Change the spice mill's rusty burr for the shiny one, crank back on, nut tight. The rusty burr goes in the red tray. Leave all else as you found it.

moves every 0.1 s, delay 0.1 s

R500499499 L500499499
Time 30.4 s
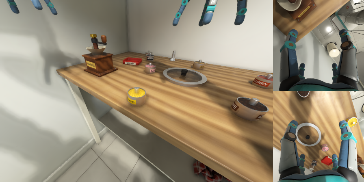C534 R544498327500600500411500545126t500427623i572500623m500572623r428500623e578455263 L420489337500600500589500454126t500573623i573500623m500427623r427500623e369443286 E527534

R500496499 L500496499
R500489499e499503502 L500489499e499492500
R499480499e498501503 L499481499e499484500
R500475499e496495502 L499475499e499483502
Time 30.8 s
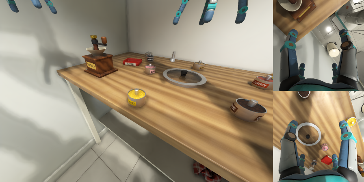C534 R544497327500600500411500545126t500427623i572500623m500572623r428500623e577459264 L420489337500600500589500454126t500573623i573500623m500427623r427500623e369443286 E527534

R500474499e494490502 L500473499e499487504
R499476499e495489501 L500476500e499487504
R499477499e496487501 L500477500e499484503
R500478499e496487501 L500477499e499482502
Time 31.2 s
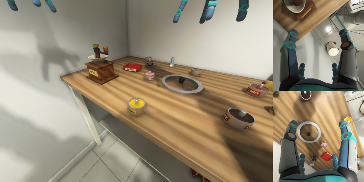C534 R544496327500600500410500545126t500427623i572500623m500572623r428500623e575463265 L420488337500600500589500455126t500573623i573500623m500427623r427500623e369446287 E527534

R500479500e496488501 L500478499e499481501
R500485499e497492501 L499486499e499480499
Re497499501 Le500488499
L500498499
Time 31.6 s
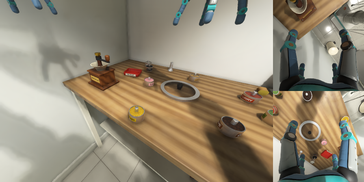C534 R544498327500600500411500545126t500427623i572500623m500572623r428500623e574468265 L420490337500600500589500454126t500573623i573500623m500427623r427500623e368447287 E527534

hold
hold
hold
hold
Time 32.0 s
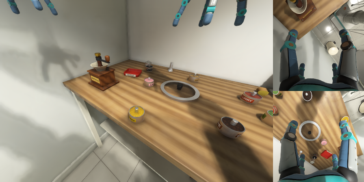C534 R544498327500600500410500545126t500427623i572500623m500572623r428500623e574468265 L420489337500600500589500454126t500573623i573500623m500427623r427500623e368447287 E527534

B500500504
B500500510
B500500519
B501501528
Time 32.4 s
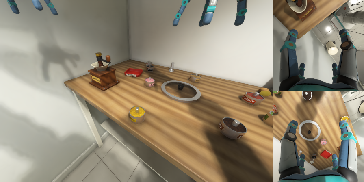C534 R544498327500600500411500545126t500427623i572500623m500572623r428500623e574468264 L420489337500600500589500454126t500573623i573500623m500427623r427500623e369447288 E527534

R498498499 L498498498 B501501535
B500503541
R499499501 B501504547
L499499499 B501505553
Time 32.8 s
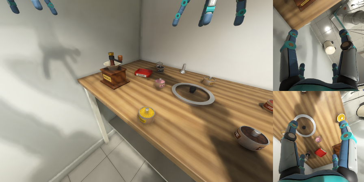C534 R544498327500600500410500545126t500427623i572500623m500572623r428500623e573468265 L420489337500600500589500454126t500573623i573500623m500427623r427500623e368447287 E527534

B501507557
B501509561
B502510567
R499499500 L499499500 B502512571
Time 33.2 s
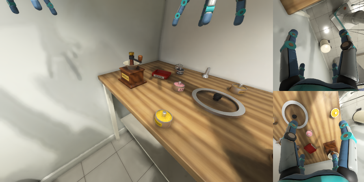C534 R544498327500600500411500545126t500427623i572500623m500572623r428500623e573468265 L420489337500600500589500454126t500573623i573500623m500427623r427500623e368446287 E527534

R499499500 B503515574
B504517576
B504519575
B504522572
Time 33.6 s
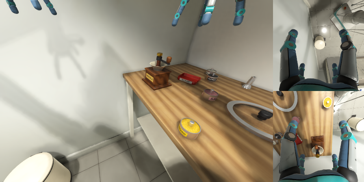C534 R544498327500600500411500545126t500427623i572500623m500572623r428500623e574468263 L420489337500600500589500454126t500573623i573500623m500427623r427500623e371445290 E527534

B504524577
B505526576
B504529568
B504532564
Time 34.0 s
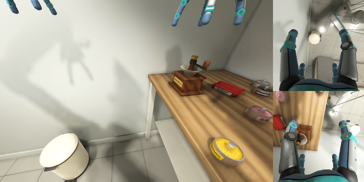C534 R544498327500600500410500545126t500427623i572500623m500572623r428500623e574468262 L420489337500600500589500454126t500573623i573500623m500427623r427500623e371445290 E527534

B503534562
B503536558
L500499501 B502539555
B502541551
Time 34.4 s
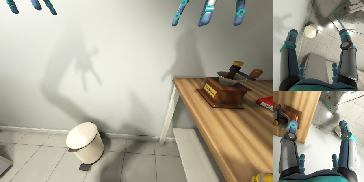C534 R544498327500600500410500545126t500427623i572500623m500572623r428500623e573468265 L420489337500600500589500454126t500573623i573500623m500427623r427500623e369446287 E527534

B501543544
B501546539
R500499500 B500548534
B499550527
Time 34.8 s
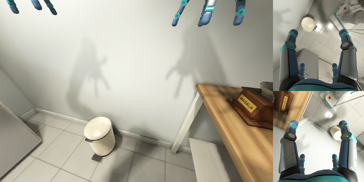C534 R544498327500600500410500545126t500427623i572500623m500572623r428500623e574468264 L420489337500600500589500454126t500573623i573500623m500427623r427500623e369446288 E527534

B499551521
B498553516
B497554508
L501499501 B496555504
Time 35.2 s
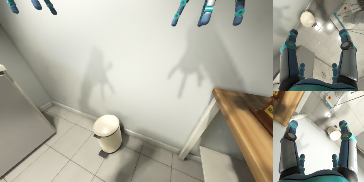C534 R544498327500600500411500545126t500427623i572500623m500572623r428500623e573468265 L420489337500600500589500454126t500573623i573500623m500427623r427500623e368446287 E527534

B496555507
R499498497 B497555504
B506556499
B522556493
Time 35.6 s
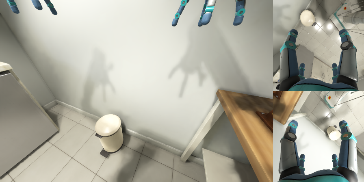C534 R544498327500600500410500545126t500427623i572500623m500572623r428500623e574468266 L420489337500600500589500454126t500573623i573500623m500427623r427500623e369447288 E527534

B535555485
L504502507 B540554480
B536553479
B524553478
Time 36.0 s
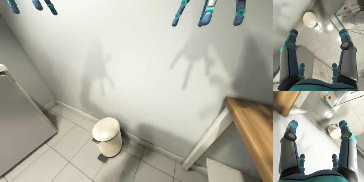C535 R544499327499600499411500545126t500427623i572500623m500572623r428500623e572468264 L420490337499600499589500454126t500573623i573500623m500427623r427500623e367447286 E527534

hold
hold
hold
hold
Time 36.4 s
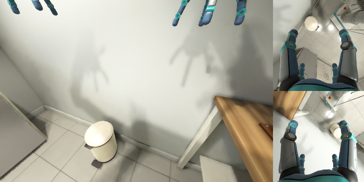C534 R544498327499600500411499545126t500427623i572500623m500572623r428500623e573468265 L420489337499600500589500454126t500573623i573500623m500427623r427500623e368447288 E527534

L496500500
hold
hold
hold
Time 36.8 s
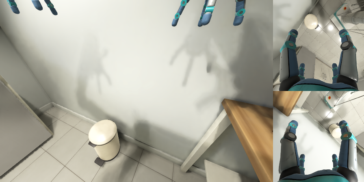C534 R544498327500600500410500545126t500427623i572500623m500572623r428500623e573468265 L420489337500600500589500454126t500573623i573500623m500427623r427500623e368447287 E527534

hold
hold
R499498498 B500500500 E497500
E482498
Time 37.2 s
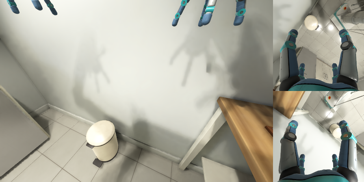C534 R544498327500600500410500544126t500427623i572500623m500572623r428500623e574468266 L420489337500600500589500455126t500573623i573500623m500427623r427500623e369447287 E527534

R504500501 L504500503 E457494
R500499500 L498499499 E425490
R494496497 E395486
L498498496 E369482
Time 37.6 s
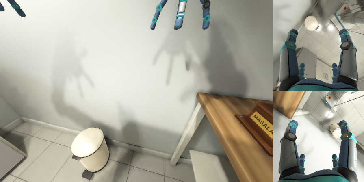C532 R516499335500600500402500519126t500427623i572500623m500572623r428500623e561469284 L394490312500600500598500479126t500573623i573500623m500427623r427500623e358446250 E512532

R502500501 E351480
L500500503 E342478
E342479
E350480
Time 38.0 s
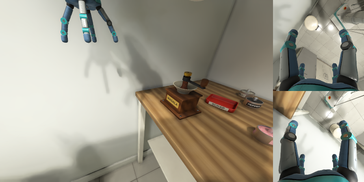C526 R439501318500600500414500448126t500427623i572500623m500572623r428500623e507471310 L364493219500600500586500551126t500573623i573500623m500427623r427500623e379450149 E469526

L501498499 E367482
E393485
E425490
E457494
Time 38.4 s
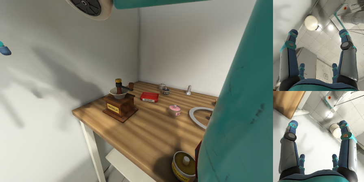C523 R405503283500600500445500416126t500427623i572500623m500572623r428500623e470472305 L381494161500600500555500583126t500573623i573500623m500427623r427500623e425451104 E443523

hold
hold
hold
hold
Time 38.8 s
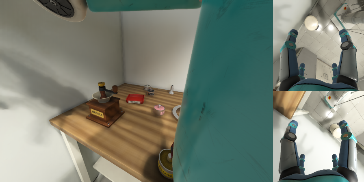C523 R403503279500600500449500414126t500427623i572500623m500572623r428500623e467472304 L384494156500600500552500585126t500573623i573500623m500427623r427500623e430451101 E441522

hold
hold
R503499503500502500500t500506500i494500500m500494500r506500500
R506500507500505500500t500512500i488500500m500488500r512500500e504503512
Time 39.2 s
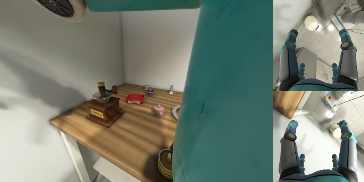C523 R403503280500600500447500415125t500431624i569500624m500569624r431500624e467473305 L384494156500600500552500585126t500573623i573500623m500427623r427500623e430452101 E441522

R512502513500509500500e508503523
R517503519500513500500t500509499i490500499m500490499r510500499e513503532
R521504524500516500500t500506500i490500500m500489500r510500500e516501537
R523505527500518501500t500506500i489500500m500489500r511500500e519500539
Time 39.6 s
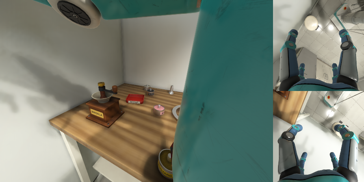C523 R411505289500600500431500427099t500442623i556500623m500555623r444500623e472473317 L384494156500600500552500585126t500573623i573500623m500427623r427500623e430451101 E441522

R524506528500519500500t500506500i488500500m500488500r512500500e522498539
R525505529500519500500t500506500i489500500m500489500r511500500e524494535
R525505529500519500500t500507500i489500500m500489500r511500500e525490533
R524506528500519500500t500508500i488500500m500488500r512500500e526489530
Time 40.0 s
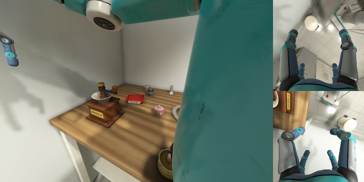C523 R420508300500600501415500447082t500449623i544500623m500544623r456500623e482471333 L384494156500600500552500585126t500573623i573500623m500427623r427500623e430452101 E441522

R524505528500519500500t500509500i488500500m500488500r512500500e526493527
R524505528499519500500t500509500i488500500m500488500r512500500
R524506529499519500500t500511500i489500500m500489500r511500500
R524505529500519500500t500512500i494500500m500494500r506500500
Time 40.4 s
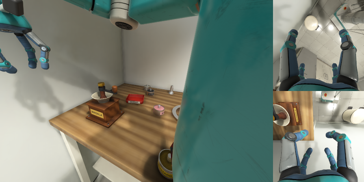C523 R430511312499600500404499473058t500460623i531500623m500531623r469500623e494471344 L384494156500600500552500585126t500573623i573500623m500427623r427500623e430451101 E441522

R524505528500519500500t500512500i495500500m500495500r505500500
R525505528500519500500t500503499i494500498m500494498r506500498
R525505528500519500500t500513495i478500491m500478491r522500491
R524505528500519499500t500503499i496500499m500496499r504500499
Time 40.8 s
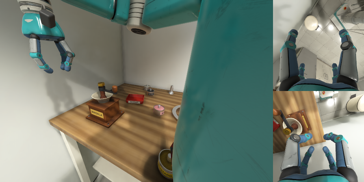C523 R442514326499600500400499505030t500474621i518500620m500517620r482500620e507473352 L384494156500600500552500585126t500573623i573500623m500427623r427500623e430451101 E441522

R524505528500519499500t500513496i486500494m500486494r514500494
R524506528500519500500t500497503i511500504m500511504r489500504
R524506529500518500500t500498502e532499511
R524505529500518500500e531496509
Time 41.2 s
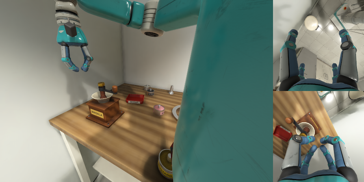C523 R450517337500600500405500530032t500475622i521500621m500520621r479500621e520473357 L384494156500600500552500585126t500573623i573500623m500427623r427500623e430451101 E441522

R523505527500518500500
R521505524500517500500
R518503520500514500500
R514502515500510500500
